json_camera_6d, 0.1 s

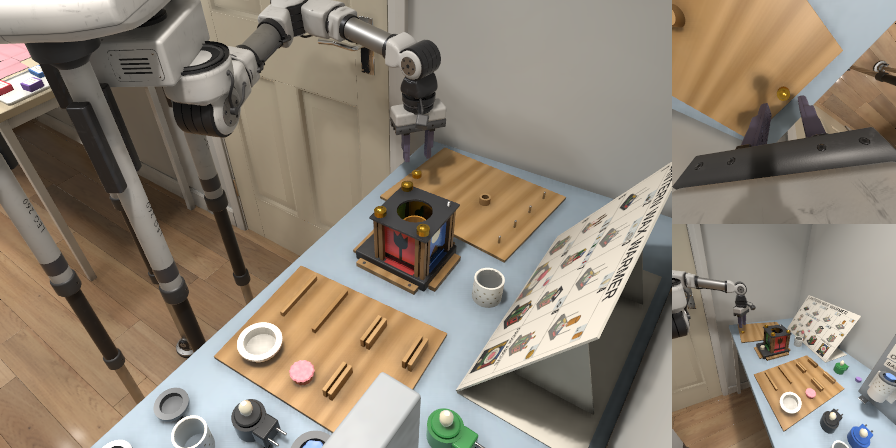R 185 -160 1177, 8 75 66, -98 19 -9, 39. Base. Camera 754, -8 -74 -66
{"arm": {"position": [0.185, -0.160, 1.177], "rotation": [0.192, 0.638, -0.746, -0.978, 0.186, -0.093], "gripper": 0.039}, "base": [0.000, 0.000, 0.000]}

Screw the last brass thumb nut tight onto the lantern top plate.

{"arm": {"position": [0.186, -0.151, 1.186], "rotation": [0.202, 0.639, -0.742, -0.976, 0.195, -0.098], "gripper": 0.039}, "base": [0.000, 0.000, 0.000]}
